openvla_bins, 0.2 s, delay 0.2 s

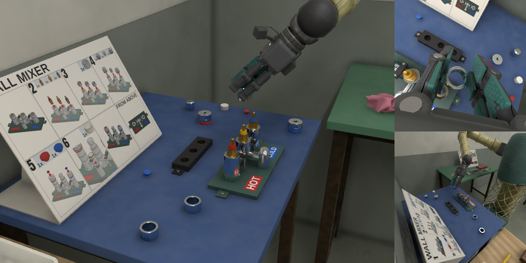R 109 -111 1036, -67 60 44, 17 -45 88, 33. Camera 1390, -1 -89 -45

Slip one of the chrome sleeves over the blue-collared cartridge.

130 141 132 128 131 131 54
